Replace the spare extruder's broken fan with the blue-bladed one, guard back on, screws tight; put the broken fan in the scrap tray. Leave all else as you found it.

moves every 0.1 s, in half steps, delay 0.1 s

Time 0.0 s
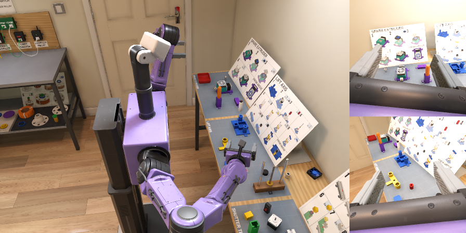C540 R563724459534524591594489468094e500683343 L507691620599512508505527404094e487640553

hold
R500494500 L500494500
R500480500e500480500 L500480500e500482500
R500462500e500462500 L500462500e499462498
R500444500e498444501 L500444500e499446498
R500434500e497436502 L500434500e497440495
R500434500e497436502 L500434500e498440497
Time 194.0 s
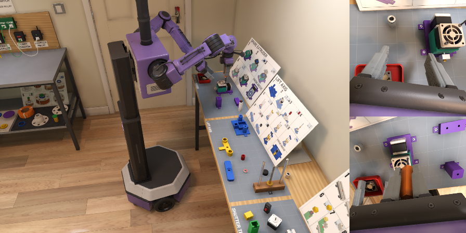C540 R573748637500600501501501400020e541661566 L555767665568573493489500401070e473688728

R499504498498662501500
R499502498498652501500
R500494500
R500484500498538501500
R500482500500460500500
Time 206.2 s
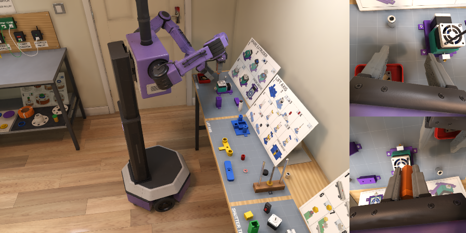C540 R562747646500600500494500600020e543666569 L555767665568573493489500401070e473688728

R501504502500666500500
R502504499500666500500
R502504499500668500500
R502504499500668500500e494490506
R502504499500668500500
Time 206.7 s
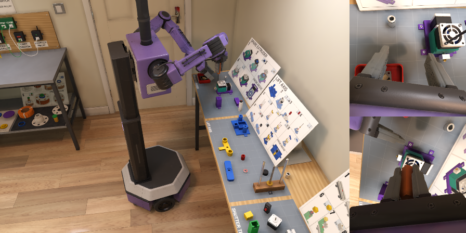C540 R562747647500600500586500551020e542665570 L555767665568573493489500401070e473688728

R502504499497666499500
R502504499497666499500
R502504499498666501500
R502504499500668500500e490486510
R502504499499668498500
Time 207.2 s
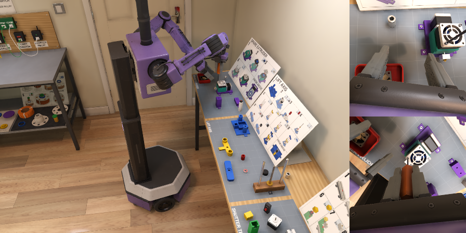C540 R562747647499600500584500446020e541663571 L555767665568573493489500401070e473688728

R500504500499668498500
R500502500497666499500
R502504499498666501500
R502504499500666500500
R502504499500668500500e486484512
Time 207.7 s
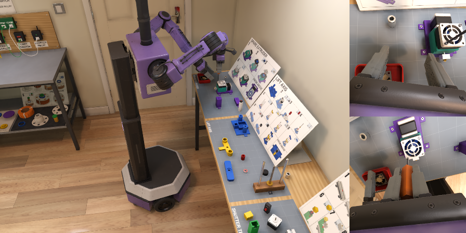C540 R562747646500600500489500401020e539660572 L555767665568573493489500401070e473688728

R500504500499668498500
R500504500497668499500
R500504500497666499500
R500504500500666500500
R500502500500656500500e481482515
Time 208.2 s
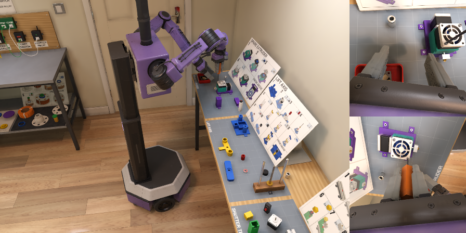C540 R562747646500600500406500466020e536657575 L555767665568573493489500401070e473688728

R500492500
R500484500500542500500
R502482499500460500500
R500486500500400500500
R501494497500360500500
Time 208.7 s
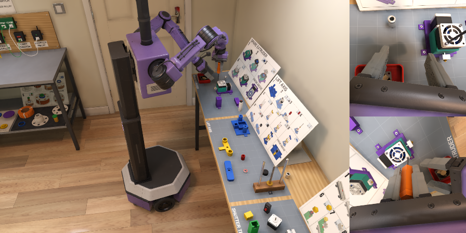C540 R562745647500600500403500524020e534654576 L555767665567573492489500401070e473688728

R500498500500344500500
R502500499500338500500e514514488
R501500502500336500500
R500500500500334500500
R500502500500334500500
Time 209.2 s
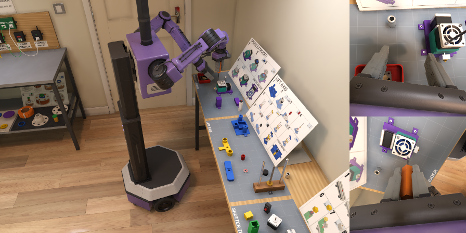C540 R562745646500600500427500432020e537657573 L555767665567573493489500401070e473688728

R500502500502334499500
R500502500502334499500
R500500500500332500500e508510493
R500500500500332500500
R500500500500332500500
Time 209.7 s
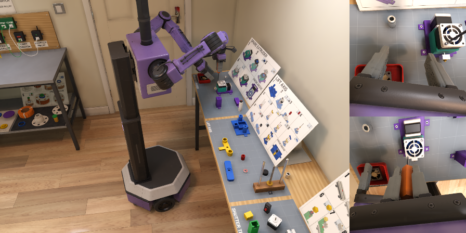C540 R562745646500600500528500404020e539660571 L555767665567573493489500401070e473688728

R498502501500334500500
R500502500500334500500
R500500500500334500500
R498500501501334502500e505508497
R500500500500334500500
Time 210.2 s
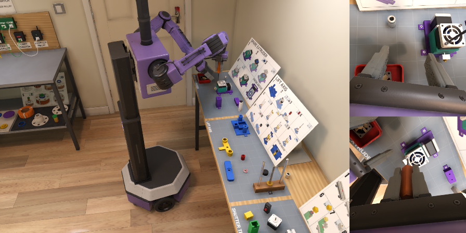C540 R562745647500600500599500483020e541663570 L555767665567573493489500401070e473688728

R500500500500332500500
R500500500500332500500
R499502498500332500500
R499502498500334500500
R499502498500334500500
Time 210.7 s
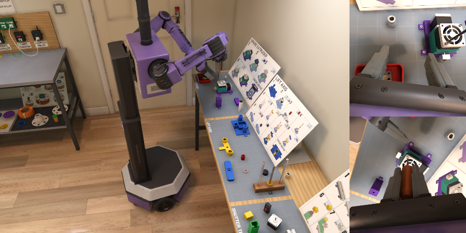C540 R562745647500600500559500581020e542664569 L555767665567573493489500401070e473688728

R497500499500342500500
R500500500500382500500e499500503
R500500500
R500500500500470500500
hold
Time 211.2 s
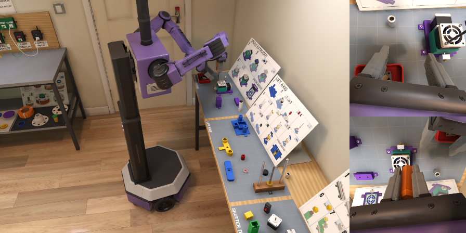C540 R562746646500600500471500596020e543665569 L555767665567573493489500401070e473688728

hold
hold
R500506500
R500510500
R500512500500510500500
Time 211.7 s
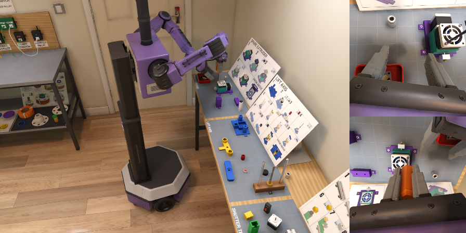C540 R562746646500600500467500594020e542665569 L555767665567573493489500401070e473688728

R500508500500528500500
R500506500500570500500
R500504500500612500500
R500504500500644500500
R500504500500658500500
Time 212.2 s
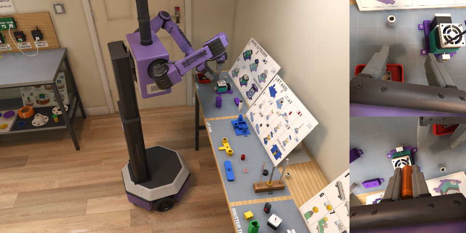C540 R562747646500600500504500600020e543666569 L555767665568573493489500401070e473688728

R502504499500664500500
R502504499500666500500e495492507
R502504499500668500500
R502504499500668500500
R502504499498668501500
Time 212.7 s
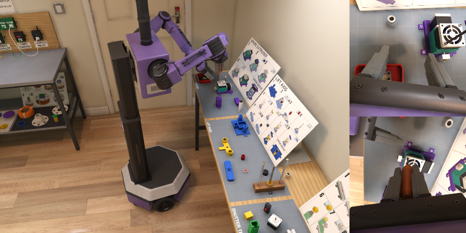C540 R562747646500600500590500543020e542665570 L555767665568573493489500401070e473688728

R502504499498668501500
R502504499498668501500e491490509
R502504499499668498500
R502504499499668498500
R502504499499668498500
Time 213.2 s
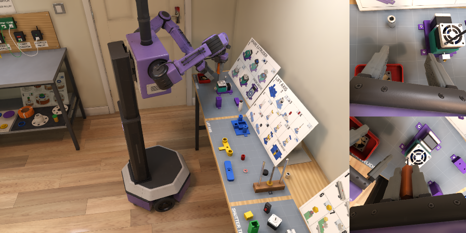C540 R562747646499600500579501438020e541663571 L555767665568573493489500401070e473688728

R502504499500668500500
R502504499500668500500e490486510
R502504499498668501500
R502504499498668501500
R500504500498668501500
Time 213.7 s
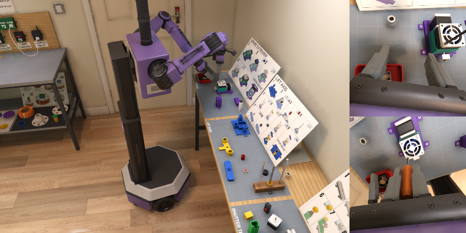C540 R562747646499600501479500402020e539661572 L555767665568573493489500401070e473688728

R500504500497668499500
R500504500499668498500e483482514
R500504500500668500500
R500504500500668500500
R500502500500658500500
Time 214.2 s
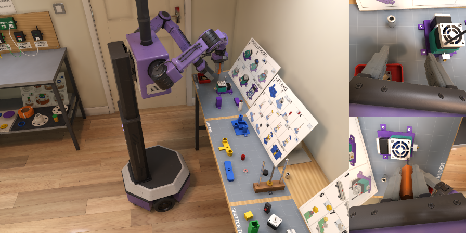C540 R562747646500600500403500475020e537658574 L555767665568573493489500401070e473688728

R500492500
R500484500500542500500
R502482499500460500500
R502488499500400500500e507502492
R501494497500360500500
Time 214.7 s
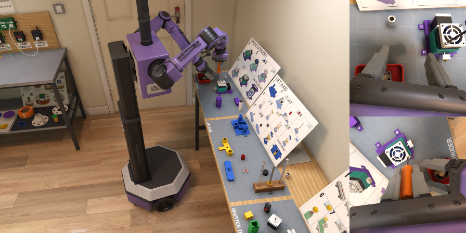C540 R562745646500600500401500517020e535655575 L555767665567573493489500401070e473688728

R500498500500344500500
R500500500500338500500
R500500500500334500500
R500500500500334500500
R500500500500334500500e510512492
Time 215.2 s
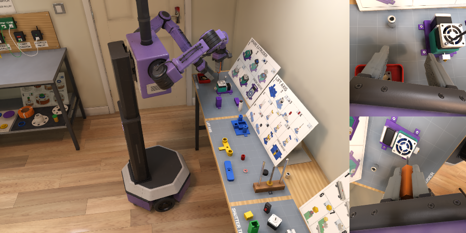C540 R562745646500600500435500424020e538658573 L555767665567573493489500401070e473688728

R500502500500334500500
R501502502502334499500
R501500502502334499500
R500500500502334499500
R500500500500332500500
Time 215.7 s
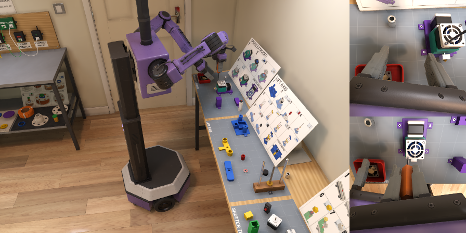C540 R562745647500600500539500408020e540661571 L555767665567573493489500401070e473687728

R500502500500332500500e505510497
R500502500500332500500
R498502501500334500500
R499500498500334500500
R499500498500334500500
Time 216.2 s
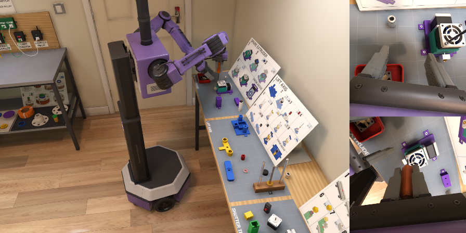C540 R562745647500600500600500495020e541663570 L555767665567573493489500401070e473688728

R499500498500334500500
R500502500500332500500
R500502500500332500500e502504499
R500502500500332500500
R500500500500334500500
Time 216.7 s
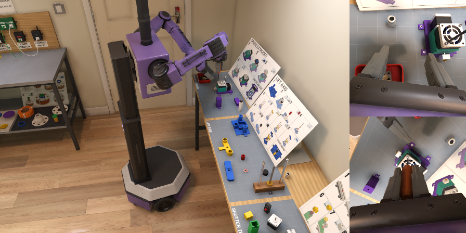C540 R562746646500600500549500587020e542665569 L555767665567573493489500401070e473688728

R497500499500342500500
R499500498500384500500
R499500498498430501500
hold
hold
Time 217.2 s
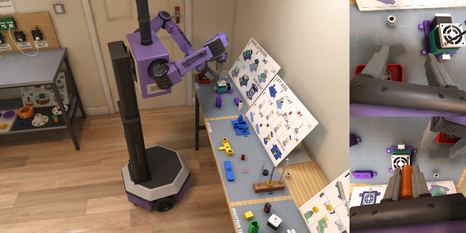C540 R562746646500600500469500595020e543666568 L555767665567573493489500401070e473688728

hold
hold
R500506500
R500510500502502499500
R500512500502512499500
R500508500500528500500
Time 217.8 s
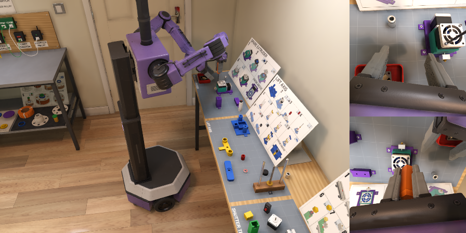C540 R562746646500600500466500594020e543666569 L555767665567573493489500401070e473688728

R500504500500570500500
R500504500500612500500
R500504500500644500500e496492505
R501504502500658500500
R503504501500664500500
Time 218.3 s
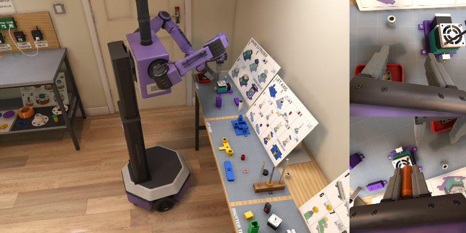C540 R562747646500600500514500599020e543666569 L555767665568573493489500401070e473688728

R503504501500666500500
R503504501500668500500
R502504499500668500500
R502504499499668498500e492490507
R502504499499668498500
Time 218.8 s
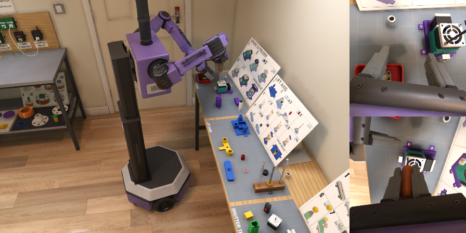C540 R562747647499600500594500533020e542665570 L555767665568573493489500401070e473688728

R502504499499668498500
R502504499500668500500
R502504499500668500500
R502504499500668500500e492488511
R502504499498670501500
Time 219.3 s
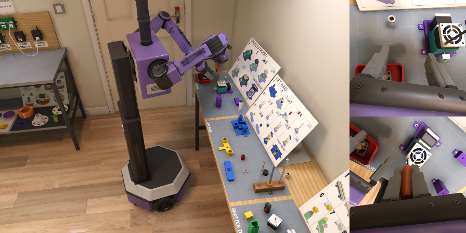C540 R562747646500600501571501430020e541664570 L555767665568573493489500401070e473688728

R502504499497670499500
R500504500497668499500
R500504500497668499500
R502504499500668500500e486484512
R502504499500668500500
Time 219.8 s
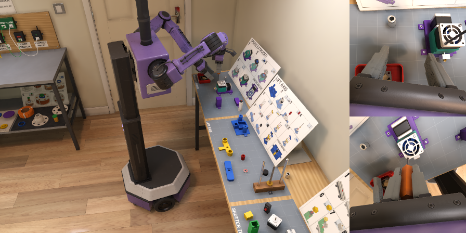C540 R562747646500600500468500405020e539661572 L555767665568573493489500401070e473688728

R500504500500668500500
R500504500497668499500
R500504500498668501500
R500502500500658500500
R500494500
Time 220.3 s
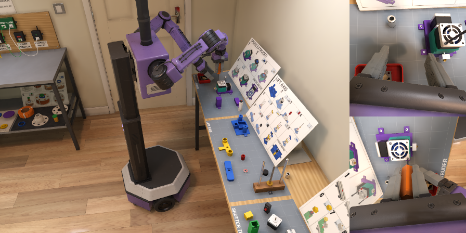C540 R562747646500600500401500487020e537658574 L555767665568573493489500401070e473688728

R500484500500542500500
R500482500500462500500
R502486499500400500500e505500493
R502494499500360500500
R502498499500344500500
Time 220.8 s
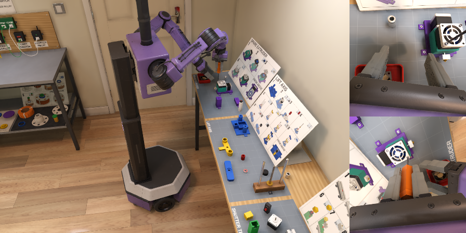C540 R562745646500600500401500510020e536656574 L555767665567573493489500401070e473688728

R500500500500338500500
R500500500500336500500
R500500500500334500500
R500500500502334499500
R500502500502332499500e508510493
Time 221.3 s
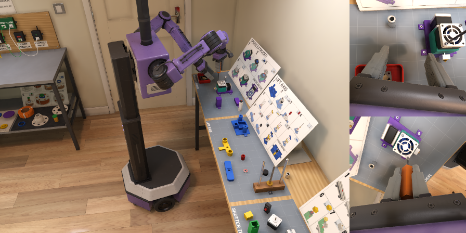C540 R562745646500600500443500418020e539659572 L555767665567573493489500401070e473688728

R500502500502332499500
R500502500500332500500
R498500501500334500500
R500500500500334500500
R500500500500334500500
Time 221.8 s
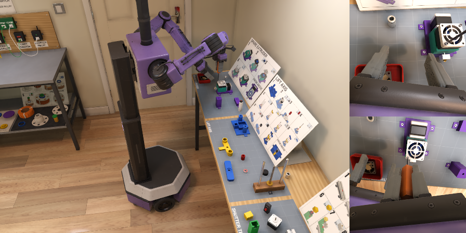C540 R562745646500600500549500413020e540662571 L555767665567573493489500401070e473688728

R500502500500334500500
R500502500500334500500e503506498
R500500500500334500500
R498500501500332500500
R498500501501332502500
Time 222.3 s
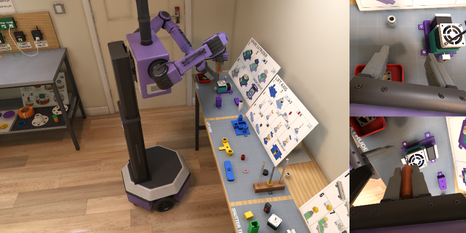C540 R562746646500600500600500505020e541664570 L555767665567573493489500401070e473688728

R500502500501332502500
R500502500501334502500
R499502498500334500500
R499500498500334500500
R499500498500342500500e500500500
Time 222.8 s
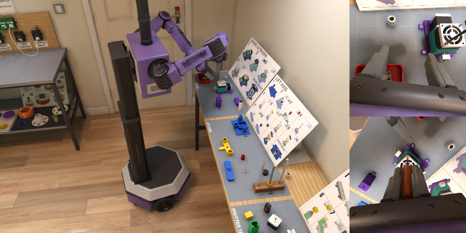C540 R562746647500600500540500592020e543666569 L555767665567573493489500401070e473688728

R500500500500382500500
R500500500500430500500
hold
hold
hold
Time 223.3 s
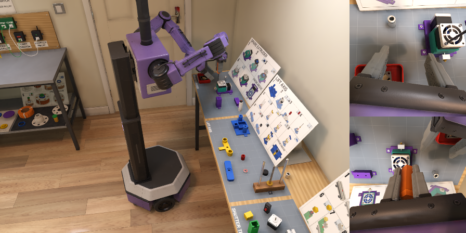C540 R562746647500600500469500595020e543666569 L555767665567573493489500401070e473688728

hold
R500506500
R500512500
R500512500500510500500
R500508500500528500500
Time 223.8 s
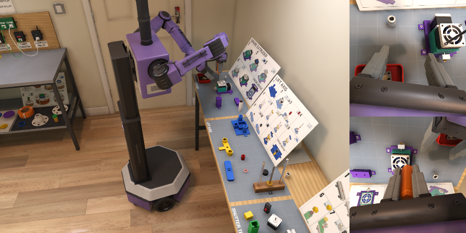C540 R562747647500600500467500595020e543666569 L555767665567573493489500401070e473688728

R500504500500570500500
R500504500500612500500
R500504500500644500500
R500504500500658500500
R500504500499664498500
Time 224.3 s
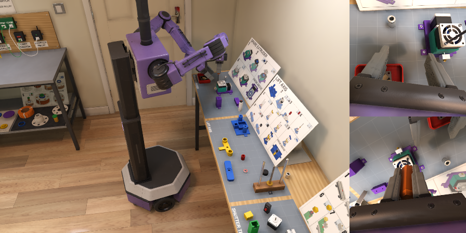C540 R562747647500600500525500597020e543667569 L555767665568573493489500401070e473688728

R500504500500666500500e496492505
R503504501500668500500
R503504501500668500500
R503504501500668500500
R502504499499668498500
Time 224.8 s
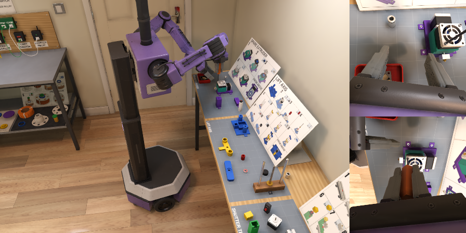C540 R562747647499600500598501522020e542665570 L555767665568573493489500401070e473688728

R502504499499668498500e494490506
R502504499499668498500
R502504499500668500500
R502504499500668500500
R502504499500668500500e491488509
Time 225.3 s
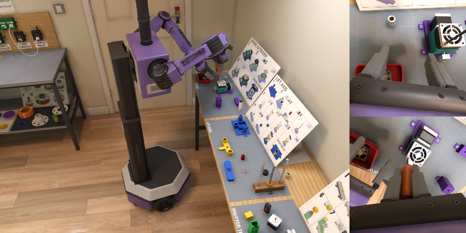C540 R562747646500600500563500422020e541664570 L555767665568573493489500401070e473688728

R502504499497668499500
R500504500497668499500
R500504500497668499500
R500504500499668498500
R502504499500668500500e489484509
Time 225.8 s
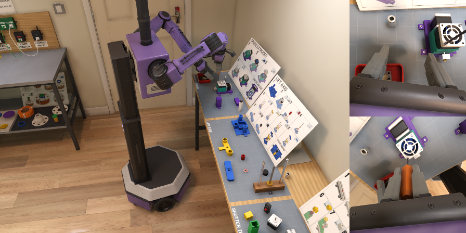C540 R562747646500600500458500409020e540662572 L555767665568573493489500401070e473688728

R502504499500668500500
R500504500500668500500
R500504500500668500500
R500502500500658500500
R500494500
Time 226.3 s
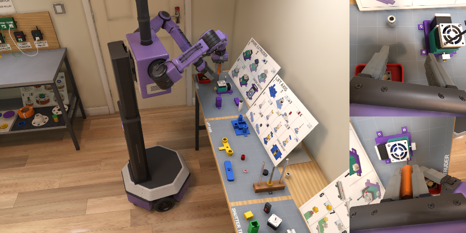C540 R562747646500600500400500497020e537659574 L555767665568573493489500401070e473687728

R500484500500542500500
R502482499500462500500
R502486499500400500500
R500494500500360500500e508510493
R500498500500342500500
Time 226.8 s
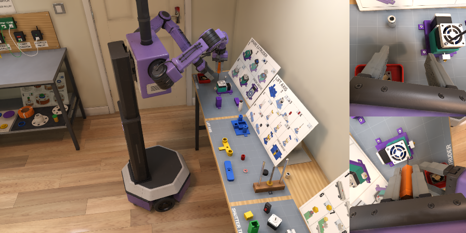C540 R562745646500600500400500500020e537657573 L555767665567573493489500401070e473687728

R501500502499338498500
R500500500499336498500
R500500500500334500500
R500500500500334500500
R500500500500334500500
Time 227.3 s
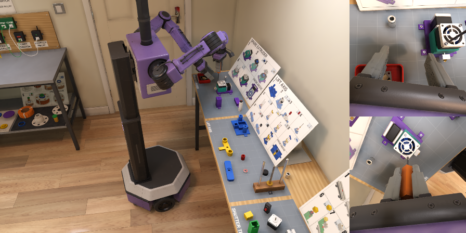C540 R562745646500600500453500412020e539660572 L555767665567573493489500401070e473688728

R500502500500334500500e507510496
R500502500500334500500
R500502500500332500500
R500500500500332500500
R500500500501332502500
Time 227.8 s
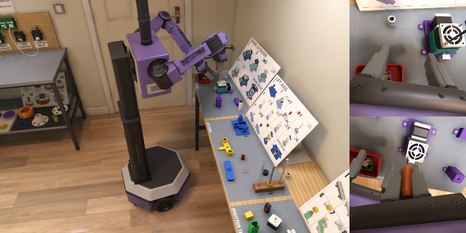C540 R562746647500600500558500419020e541662571 L555767665568573493489500401070e473688728

R500500500501334502500
R500500500501334502500e504506495
R500502500502334499500
R498502501500334500500
R497502499500334500500
